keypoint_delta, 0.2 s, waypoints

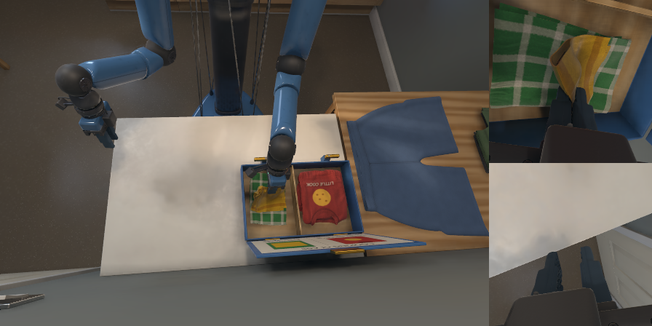R -371 750 314, 2 95 -30, -2 -30 -96, 24. L 159 856 188, 2 95 -32, 6 -32 -94, 6. Base. Camera 947, 7 95 31, 100 -7 0

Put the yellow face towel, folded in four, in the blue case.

R500500501499500498500500498 L500517504499507517499502509 B500500500
